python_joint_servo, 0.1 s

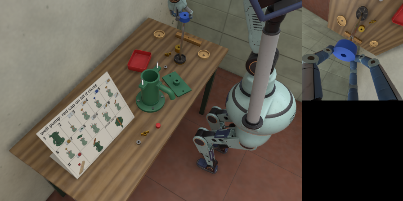R joints -3 7 100 -33 68 16, 438 -105 1057, 0 -50 -87, 100 2 -1, 35, tips 0 -58 148, 7 7 147, -7 7 146. Torso joints 210. Base. Camera -79 982 1897, 32 -50 -80, -84 -54 0
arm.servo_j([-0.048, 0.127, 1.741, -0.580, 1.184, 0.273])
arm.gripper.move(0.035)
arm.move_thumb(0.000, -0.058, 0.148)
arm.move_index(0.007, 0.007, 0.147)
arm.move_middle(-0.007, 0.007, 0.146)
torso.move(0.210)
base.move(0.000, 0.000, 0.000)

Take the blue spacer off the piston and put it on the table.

arm.servo_j([-0.079, 0.057, 1.837, -0.587, 1.179, 0.315])
arm.gripper.move(0.021)
arm.move_thumb(0.000, -0.039, 0.147)
arm.move_index(0.003, -0.004, 0.142)
arm.move_middle(-0.002, -0.005, 0.140)
